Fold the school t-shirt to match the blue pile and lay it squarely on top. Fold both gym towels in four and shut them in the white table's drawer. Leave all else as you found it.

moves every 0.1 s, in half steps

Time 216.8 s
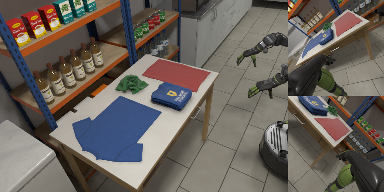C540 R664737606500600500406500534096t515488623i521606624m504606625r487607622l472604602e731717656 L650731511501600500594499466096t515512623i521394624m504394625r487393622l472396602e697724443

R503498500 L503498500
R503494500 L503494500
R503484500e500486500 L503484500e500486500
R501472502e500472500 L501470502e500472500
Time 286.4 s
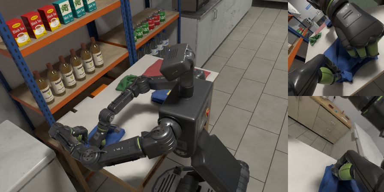C540 R413751438500600500432500426000t512542624i521545624m504552626r487547622l473549609e475698517 L385752459500600501436500423000t517461625i522448626m502452626r487453621l473451609e422701394

hold
L504498502
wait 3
R502498499t506531484i498488494m500491495r500502500l499502500 L503496498t503465483i497519491m503508495r500498501l499498500
R500498497t504512494i500501499m500502498r499511501l497509501 L502496496t500484493i498505497m502497498r500491501l498492501
R499498496t503490500i501518502m500515500r499523502l498518501 L501498494t499507498i499489500m501484499r500479502l497482501
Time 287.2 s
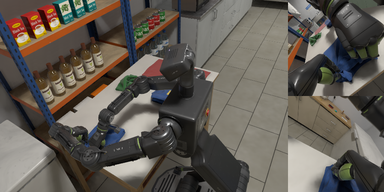C540 R412751438500600500432500426000t512543624i521548624m504555625r487553622l471554610e475698517 L385752459500600501436500423000t517460625i521446626m504448626r487448622l471446610e423701394

R499498496t503480501i501521502m501512500r500517500l499520500 L499498496t498516500i500485500m500478502r500480500l500483500
R500498497t503477501i499520501m500515500r501509499l502515499 L499498496t498519500i500483500m501482500
R499498498t501485500i499513499r501506499 L500498497t499513501i500490499m501489499l501493499
R499498498t500496500i499505499m500505500l502503500 L502498496t500504500i500497499m500498498l501495499
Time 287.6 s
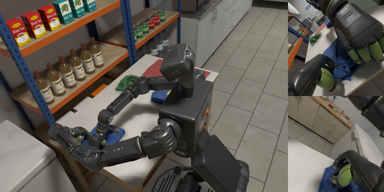C540 R411751437500600500432500426034t515522624i521570625m504571625r488568622l472572609e475698515 L384752458500600501436501423033t515477624i521430626m504429625r487431622l472431609e423701394

R499498496r500504500 L501498494t500499500m500501500
R499498496m500499500l500501500 L501496494i500501500
R499498496t500501500 L499496496t500499500
R500498497 L499498496m500501500
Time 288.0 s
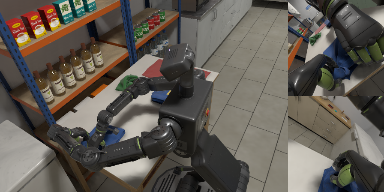C540 R411751436500600500432500426033t515523625i521571625m504570625r488571622l472573609e474698514 L384752457500600501436501423030t515476624i521431625m504430625r487431622l472428609e423701393

R500498497 L500498497
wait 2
R503498500
hold
L502498499
R503500500500498500500 L503500498502500499500
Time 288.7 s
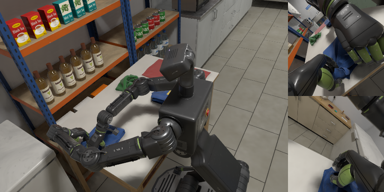C540 R410751435500600500432500426032t515523624i521571625m504570625r488571622l472573609e474698513 L384752456500600501436501423030t515476624i521431625m504431625r487431622l472428609e423700393

R503502500 L503502498503500498500
R504504502500498500500 L503504498505498496500
R504506502502496499500 L503506498506498495500
R504506502 L503506498506500495500
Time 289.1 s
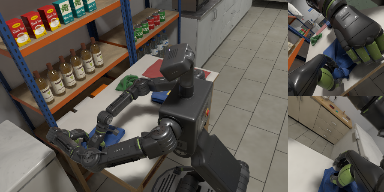C540 R410753436501600500434501425032t515523624i521571625m504570625r488571622l472573609e474699513 L384754456503600504437505423030t515476624i521431625m504431625r487431622l472428609e423702393

R503506500500498500500 L503506498506500495500
R504506502501498502500 L503506498505500496500
R504504502 L503504498502500496500
R503500500500498500500
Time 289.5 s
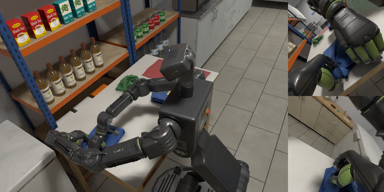C540 R411754436500600501435501424032t515523624i521571625m504570625r488571622l472573609e474699512 L384755455506600508437510423030t515476624i521431625m504431625r487430622l472428609e423703393

L503500500500500500500
hold
hold
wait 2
R502500503 L503500500
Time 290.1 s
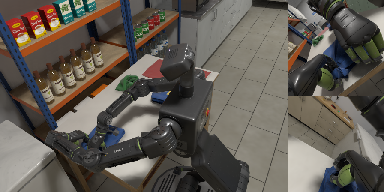C540 R411754436501600501435501424032t515523624i521571625m504570625r488571622l472573609e474700512 L384755455507599508437510423030t515476624i521431625m504431625r487430622l472428609e423703393

R502504503 L503502500
R503506500 L504504502r501499499
R503504500
R503504500
R501506502 L503504500
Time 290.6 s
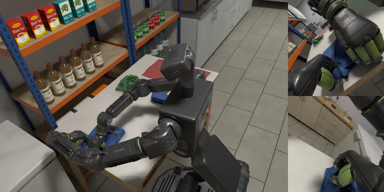C540 R411755436501600501435501424032t515523624i521571625m504570625r488571622l472573609e475700512 L384756455507599508437510423030t515476624i521431625m504431625r488430621l472428609e423703394

Lr499501501
R504504502500500500500 L503504500
R504506502
L504506499
Lm500499501
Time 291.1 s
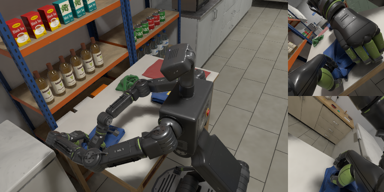C540 R411755436501600501435502424032t515524624i521571625m504570625r488571622l472573609e474700512 L384756455507599508437511423029t515476624i521431625m504431625r487430622l472428609e423704394

hold
L502504499
hold
Rt500499500 Li500499500
Rt500504500i500496500m500495500r500495500l500495500 Lt500495500i500504500m500504501r500506500l500505500
L504504502m500504500
R505504504i500496500m500495500r500495500l500495500 L505504504t500495500i500504500m500505500r500506500l500505500
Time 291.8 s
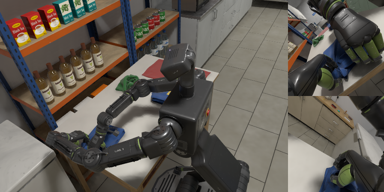C540 R411755436501600502435502424028t515524624i521568625m504567625r488567622l472569609e474700512 L384756456507599509437511423025t515473624i521433625m504433625r487434622l472432609e423704394

R506504505t500504500i500496500m500495500r500494500l500495500 L505506504t500496500i500505500m500505500r500506500l500505500
R505506506t500504500i500496500m500495500r500495500l500495500 L505506504t500496500i500505500m500505500r500506500l500505500
R505506506t500504500i500496500m500495500r500494500l500495500 L507506502t500496500r500506500
R506506505t500504500i500496500m500495500r500494500l501495500 L506506501t500496500i500505500m500505500r500506499l500504500
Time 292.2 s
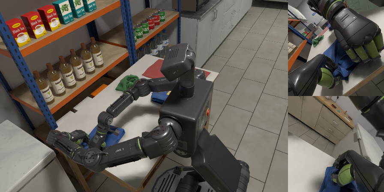C540 R411755437501600501435502424019t515529624i521563625m504561625r488561622l472564609e475700513 L385756457507599508437511423015t515468624i521438625m504438625r487441622l472437609e423704394

R506506505t500504500i500496500m500495500r500494500l501495500 L504506502t500496500i500505500r500506499l500504500
R506506505t500504500i500496500m500495500r500494500l500495500 L504506502t500495500i500505500m500504501r501506500l500504500
R505506506t500499500i500496500m500495500r500494500l500495500 L504506502t500494500i500506500m500505501r501505500l500504500
R505506506i500496500m500495500r500494500l500495500 L504506502t500493499i500506499m500505500r500505500l500504500
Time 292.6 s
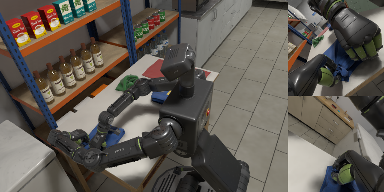C540 R412755438501600501435502424009t515533624i521559625m504555625r487554622l472558609e475700514 L385755457507599508437511423010t515466625i521442626m504442626r488448622l472442609e423704394

Ri500496500m500495500r500494499l500495500 Lt500492499i500507499m500501499r500505500l500504500
Ri500495500m500494500r500495499l500495500 Lt500497499i500508499m500500499l501505500
Ri500495500m500494500l500495500 Lt500495499i500503500m500501500r500499500
R505506504i500495500r500498500l500496500 Lt501482494i499509496m500506499r500499499l500503500
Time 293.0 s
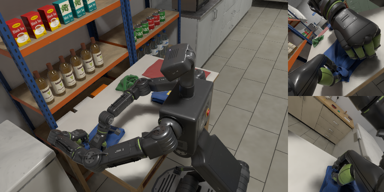C540 R412755438501600501436501424004t515532623i521554626m504550626r487548621l472551609e475700515 L386755457507599508437511423007t516466626i522445627m504442625r487452622l473447609e423704394

Rt500497501i500495499 Lt503469487i498515493m501509497l500502500
Ri500494499 L502506499t504461480i498520490m501512495
Rt501507499m500496498 Lt504463481
Rt502520494i499490496m501493496
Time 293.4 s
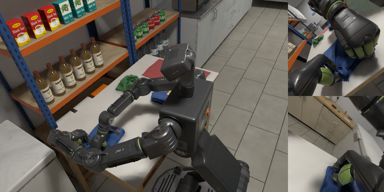C540 R412755438500600501436501424002t514532624i521549625m504548626r487547622l472549609e475700515 L386755457507599508437511423001t516461625i521446626m504444625r487451621l472449609e423704394

Rt504532487i498484492m501490494
Rt505534484i498483491m502489493
hold
hold
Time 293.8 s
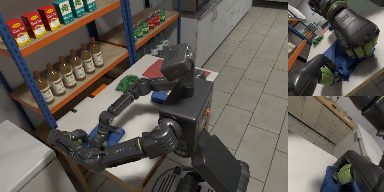C540 R413755438501600501436501424000t515536623i521549625m502547626r487547622l472549609e475700515 L385755457507599508437510423001t516461625i522446626m504444625r487451621l472449609e423704394

Ri497482491m503490494
hold
Rt505532485i497481491
hold
hold
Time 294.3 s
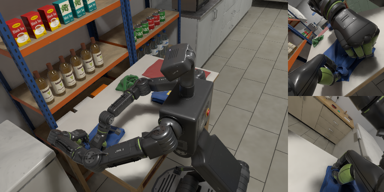C540 R413755438501600501436501424000t514536623i521549625m502548626r487547621l472549609e475700515 L385755457507599508437510423001t516461625i522446626m504444625r487451621l472449609e423704394

Rt505533484i497481490
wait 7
R502500503 L504500502
R502494503 L504494502
R504486505 L505486504
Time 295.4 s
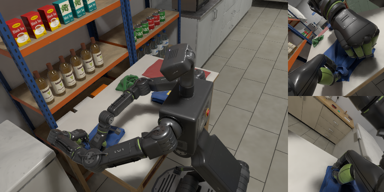C540 R413754438501600501436502424000t514537623i521549625m502548626r487547621l472549609e475700515 L386755457507599508437510423001t516461625i522445626m504444625r487451621l472449609e423704393

R505478506 L506478505
R506472505 L508472507
R508472504t505532485 L506470505r500501500
R506474505 L505472504
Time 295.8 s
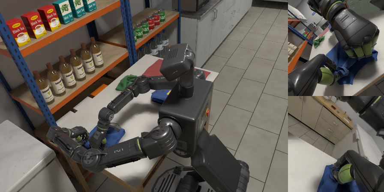C540 R413749439501600501435501424000t514538623i521550625m502547625r487547621l472549609e475698517 L386750458506600508437510423001t516461625i522445626m504444625r487451621l472449609e423702392

R505474504 L505476504
R504478502 L505478504
R504484502 L505482504
L504488502
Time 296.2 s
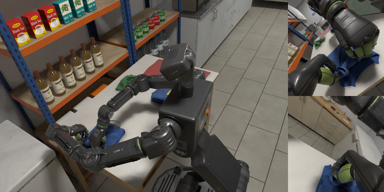C540 R414746440501600501435501424000t514538623i521550625m502548625r487547621l472549609e475696518 L387746459506599508437510423001t516461625i522445626m504444625r487451621l472449609e423701392

R504496502
hold
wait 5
R505496506 L505498506 B500501501
R509496516500502500500 L512498519500502500500 B502503505
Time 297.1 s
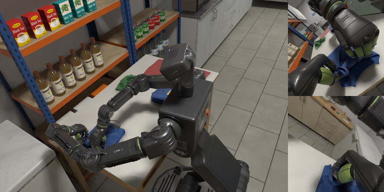C540 R414746440501600501436501424000t514538623i521550625m502548625r487547621l472549609e475696519 L387746459507599508437510423001t516461625i522445626m504444625r487451621l472449609e423701392

R513498528500506500500 L518498531500506500500 B504506510
R516500535500506500500 L523498540500506500500 B505509515
R520500540500506500500 L524498545500506500500 B505510517
R520498537500506500500e514492542 L525498544500506500500 B505510517
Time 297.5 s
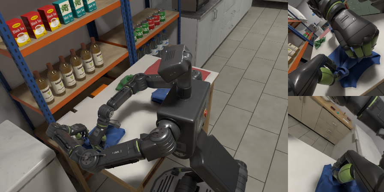C540 R414746440501600501435501424000t514538623i521550625m502548625r487547621l472549609e471696522 L387746459507599508437510423001t516461625i522445626m504444625r487451621l472449609e421702391

R520496533500506500500e512492533 L523496540501506502500e496496525 B505509515
R515496526500504500500 L517496530501504502500 B504506511
L511496514
R505498506
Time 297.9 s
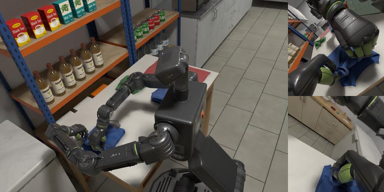C540 R413746440501600501436501423000t514538623i521550625m502548625r487547621l472549609e468695524 L386746459506599508437510423001t516461625i522445626m504444625r487451621l472449609e420701388

hold
hold
hold
hold
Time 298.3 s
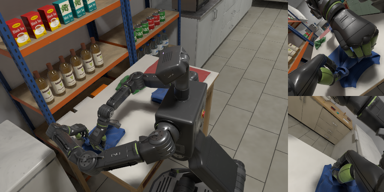C540 R414745440501600501436501424000t514538623i521550625m502548625r487547621l472549609e468695524 L387746459506599508437510423001t516461625i522445626m504444625r487451621l472449609e420701388

hold
hold
hold
hold
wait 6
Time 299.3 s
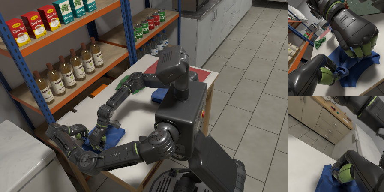C540 R414745440501600501436501423000t514538623i521550625m502548625r487547621l472549609e468695524 L387746459506599508437510423001t516461625i522445626m504444625r487451621l472449609e420701388

R503500500502500499500 L502500499502498499500
R502504499503500498500 L502504499503496498500
R502506499505500496500 L500508497505494496500
R502508499506500495500 L499510498506494495500
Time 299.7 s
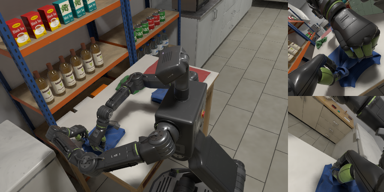C540 R414747440503600504436505424000t514538623i521550625m502548625r487547621l472549609e468695522 L387747459508599511440514421001t516461625i522445626m504444625r487451621l472449609e420702388

R502510499508500494500 L499510498508494494500
R500512497508502494500 L502510499509492496500
R500510497506502495500 L500512497508492497500
R500510500506500495500 L500510497506492495500
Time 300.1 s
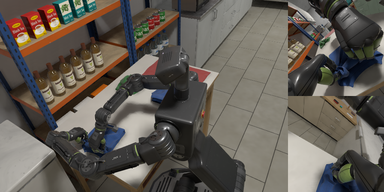C540 R413750439508599509435512425000t514538623i521550625m502548625r487547621l472549609e466694519 L386750458511598518445521419001t516461625i522445626m504444626r487451621l472449609e422705386

R502508499505500494500 L500508500505494496500
R502506499 L500506500505496496500
R501502502502500499500
hold
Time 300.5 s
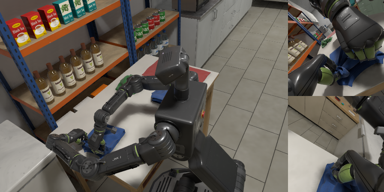C540 R413751439510599512436516425000t514538623i521550625m502548625r487547621l472549609e466695516 L386752458513597521448524418001t516461625i522445626m504444626r487451621l472449609e422707385

hold
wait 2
R500496497t505530486 L502498496t504466482
R500498493t503520492i499488495m502497497r500506501l499505501 L498498491t502476489i498512495m500505497r500494501l499495501
R498498491t501500499i500507500m501511500r500513501l498514501 L497498490t500499497i499495499m500494499r500489501l499489501
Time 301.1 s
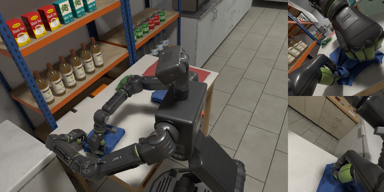C540 R413751439510599512436515425000t515538623i522550626m502548626r487548622l472550610e465695515 L385752458513597521448524418001t516461624i522445626m504444626r487450622l472448609e422707385

R497498492t500486501i499519500m501518500r500522501l500520500 L498498491t499515500i499488499m500488499r499478501l499482500
R496498495t500483501i499519500m501520500r500516500 L500498493t499518500i500485499m500486500r500483500l500487500
R498498494t500483502i499517500m501516500r501508499 L500498493t499519501i500486500m500488500r501490499l501489499
R498498494t500493501i500507500m501508500r500505499l501506499 L498498494t500508500i500493500m500495500r501496499l501493500
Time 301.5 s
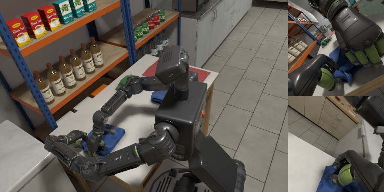C540 R412751437510599512436516425030t515524624i521569626m504569625r487567622l472569610e465695513 L384752456513597521448524418031t515476624i521430625m504430625r487430622l472431610e422707384

R499496496i500502500m500502500 L499498496t500501500i500499500m500499500
R500498497t500501500r500504500 L500498497
R500498497 L502498496
Lt500496500r500504500l500504500
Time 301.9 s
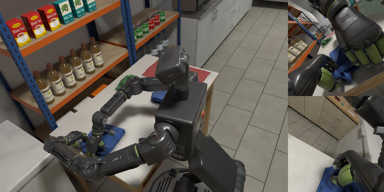C540 R411751436510599512436515425033t515523625i521571626m504571625r488571622l472573609e464695512 L384752455513597521448524418034t515477624i521429625m504428625r488429622l472427610e422707384

L502500499t501492499i500502500m500501500
R503502500 L503502500t501491499i500503500m500502500
R502506499 L503506500t500494499r500502500l500502500
R500508500 L503508500t500498500m500502500r500502500l500502500
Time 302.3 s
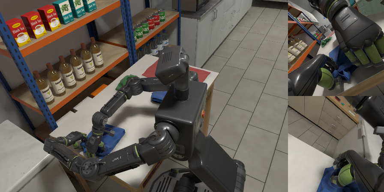C540 R411752436510599512436515425033t515523625i521571626m504571625r488571622l472573609e464695511 L384753454513597521448524418023t516469623i521432625m504430625r488433621l472431610e422707385

R501508502 L503508500t499501500r500503500l500503500
hold
Lt500502501l500502500
Lt500502501
Li500499500
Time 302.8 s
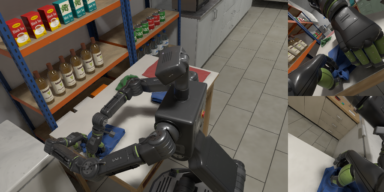C540 R411753436510599512436515425033t515523625i521571626m504571625r488571622l472573609e465696511 L384754454513597521448524418025t515472624i521431625m504431625r488436621l472434610e422708385

R503498500 Lm500501500r500501500l500501500
hold
R503500500 L503500500
R503502500 L503502500
R503504500 L503504500
R503506500 L503504500t500501500
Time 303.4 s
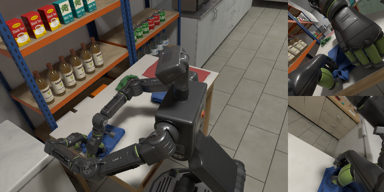C540 R411754436510599512436515425033t515523625i521571626m504571625r488571622l472573609e465697511 L383755454513597521448524418025t515472624i521431625m504432625r488437621l472435610e422708385

R504506502 L503506500
R504506502 L503506500
R504506502 L503506500i500501500
R504508502 L503506500
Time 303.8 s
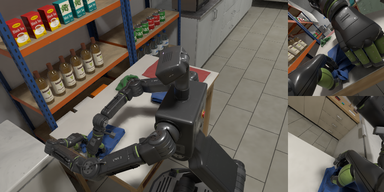C540 R411755435510599511436515425033t515523625i521571625m504571625r488571622l472573609e465697511 L383756454513597521448524418026t515472624i521431625m504432625r488437621l472435610e423709386

Rt501500500
R502506503 L503506500
hold
Rt501500499
Ri500501500
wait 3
Rt500503500i500499500m500499500r500494500l500495500
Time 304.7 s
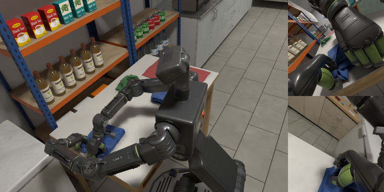C540 R411755435510599511436515425033t515522624i521570625m504571625r488571622l472573609e465698511 L383756454513597521448524418025t515472624i521431625m504431625r488437621l472435610e423709386

Rt500507499i500497499m500498499
Rt500509498i500496499m500497499
Rt500507499l500498500
Rt500503500r500499500
Rt500499501i500500501m500500501r500499500l500498500
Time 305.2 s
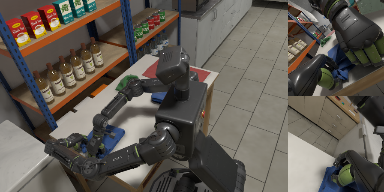C540 R411755436510599511436515425024t515528623i521567624m504568625r488565622l472567609e465698511 L383756454513597521448524418025t515472624i521431625m504431625r488437621l472435610e423708386

Rt500498501r500498500
Rm500500501l501498500
Rm500499500r500498500l501498500
hold
Rt500499500
Rr500499500l500499500
R505504504502500499500t501507499i500496500m500498500 L504508502502500499500t500492498i500505499m500503499
R506506505505500496500t502519495i500490498m500494499 L505508504505500496500t502481494i500511497m500506498
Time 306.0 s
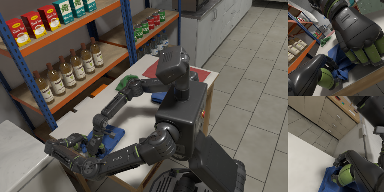C540 R411755436510599511436515425023t515528623i521566625m504566625r488562622l473564609e465698511 L383756454513597521448525418024t516471624i521432625m504432625r488437621l472435610e423709386

R508506507506500495500t503530488i499484495m501491497 L508508507508500494500t503470488i500516495m501509497
R506506508506500495500t503529488i499484495m501491497r500498500l500498500 L506504505510500493500t503474489i500515496m501508498r500501500
R505504506505500496500i499488496m500493498r500496500l500496500 L507506502510500493500m500507499r500502500l500502500
R506504508505500496500t503516493 L507506502508500494500i499513496
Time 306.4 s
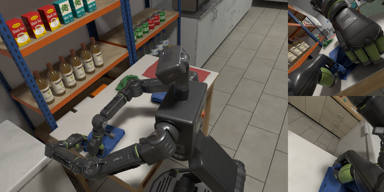C540 R412756436513598515436520425000t516546619i521559623m504559623r488561622l473562609e464697510 L384757455518594528449533420002t517454619i521438624m504437623r488438621l472435610e423710387

R507506510506500495500t503517491i500486495m500494498r500496500l500497500 L506506505508500494500t502483492i499515495m500508498r500503500l500503500
R507508510506500495500t503518491i500485495m501493498r500497500l500497500 L506508505508500494500t502482491r500503500l501503500
R509508508506500495500 L506508505508500494500i499516495m501508498
R509508508506500495500i498484494r500498500l500498500 L508508507508500494500r500502500l500502500
